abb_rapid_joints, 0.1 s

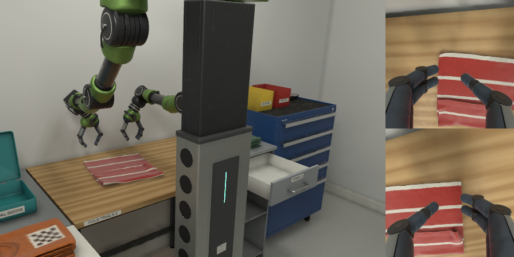R joints -3 25 68 38 -84 102, 631 -125 910, 0 -2 -100, -17 -98 2, 38, tips 0 -28 145, 12 27 146, -12 27 147. L joints -6 39 44 38 -87 82, 670 95 909, 1 3 -100, -18 -98 -3, 38, tips 0 28 145, 12 -27 147, -12 -27 146. Torso joints 739. Base. Camera -926 799 1497, 73 -63 -28, -65 -76 3
T_ROB_R: MoveAbsJ [-3.3,25.1,67.7,37.7,-83.8,102.2], vmax, fine, tool0;
T_ROB_R: g_MoveTo 37.6;
T_ROB_R: Set_thumb [0.0,-28.0,145.5];
T_ROB_R: Set_index [11.5,26.6,146.4];
T_ROB_R: Set_middle [-11.5,26.8,146.5];
T_ROB_L: MoveAbsJ [-5.9,39.0,44.3,38.4,-87.2,82.3], vmax, fine, tool0;
T_ROB_L: g_MoveTo 37.8;
T_ROB_L: Set_thumb [0.0,28.0,145.4];
T_ROB_L: Set_index [11.5,-27.1,146.8];
T_ROB_L: Set_middle [-11.5,-26.6,146.2];
Set_torso [739.2];
Set_base [0.0,0.0,0.0];

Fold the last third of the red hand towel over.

T_ROB_R: MoveAbsJ [-3.3,25.1,67.6,37.7,-83.7,102.1], vmax, fine, tool0;
T_ROB_R: g_MoveTo 38.1;
T_ROB_R: Set_thumb [0.0,-28.3,145.5];
T_ROB_R: Set_index [11.5,26.7,146.4];
T_ROB_R: Set_middle [-11.5,27.5,146.0];
T_ROB_L: MoveAbsJ [-5.9,39.0,44.1,38.4,-87.2,82.2], vmax, fine, tool0;
T_ROB_L: g_MoveTo 37.9;
T_ROB_L: Set_thumb [0.0,28.1,145.4];
T_ROB_L: Set_index [11.5,-27.5,146.8];
T_ROB_L: Set_middle [-11.5,-26.7,146.2];
